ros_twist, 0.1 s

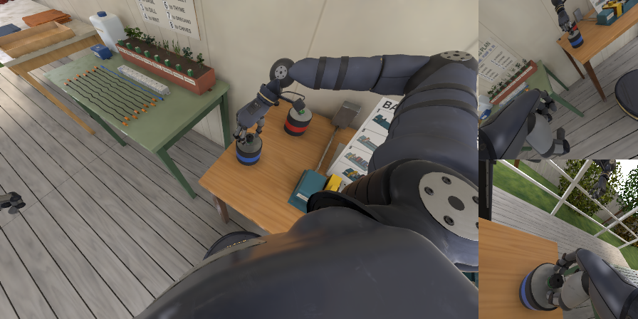R 427 -220 962, 0 0 -100, -8 100 0, 41, tips 15 18 125, 24 75 126, 6 74 125, -10 40 66, -21 39 59. L 390 401 1041, 0 0 -100, -50 86 0, 21, tips 17 -22 106, 17 -73 107, 6 -43 74, -10 -40 66, -22 -39 59. Base. Camera 112 -30 1407, 47 -22 -85, -43 -90 0

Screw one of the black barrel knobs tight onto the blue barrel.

right_twist: {linear: {x: -0.001, y: -0.004, z: 0.001}, angular: {x: 0.01, y: 0.00, z: 2.12}}
right_gripper: {position: 0.041}
right_thumb: {thumb_x: 0.000, thumb_y: 0.000, thumb_z: 0.000}
right_index: {index_x: 0.000, index_y: 0.000, index_z: 0.000}
right_middle: {middle_x: 0.000, middle_y: 0.000, middle_z: 0.000}
right_ring: {ring_x: 0.000, ring_y: 0.000, ring_z: 0.000}
right_little: {little_x: 0.000, little_y: 0.000, little_z: 0.000}
left_twist: {linear: {x: 0.000, y: 0.000, z: 0.000}, angular: {x: 0.00, y: 0.00, z: 0.00}}
left_gripper: {position: 0.022}
left_thumb: {thumb_x: 0.000, thumb_y: 0.000, thumb_z: 0.000}
left_index: {index_x: 0.000, index_y: 0.000, index_z: 0.000}
left_middle: {middle_x: 0.000, middle_y: 0.000, middle_z: 0.000}
left_ring: {ring_x: 0.000, ring_y: 0.000, ring_z: 0.000}
left_little: {little_x: 0.000, little_y: 0.000, little_z: 0.000}
cmd_vel: {linear: {x: 0.000, y: 0.000}, angular: {z: 0.00}}
